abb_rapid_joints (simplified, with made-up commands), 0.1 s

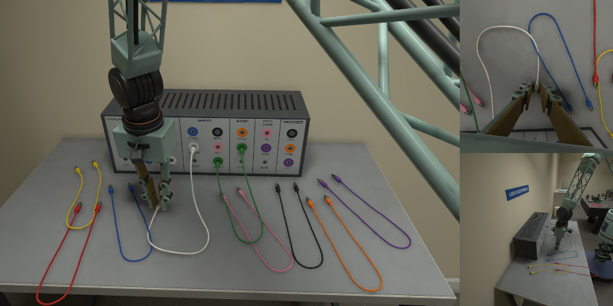R joints -38 52 105 -6 21 54, 657 464 26, 5 -1 -100, 19 98 0, 22. Torso joints 236. Base. Camera -8 254 619, 84 2 -55, 3 -100 0
MoveAbsJ [-37.5,52.1,104.6,-6.5,21.3,54.3], v10, fine, tool0;
g_MoveTo 21.9;
Set_torso [236.2];
Set_base [0.0,0.0,0.0];

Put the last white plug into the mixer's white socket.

MoveAbsJ [-37.5,52.2,104.7,-6.5,21.1,53.8], v10, fine, tool0;
g_MoveTo 0.0;
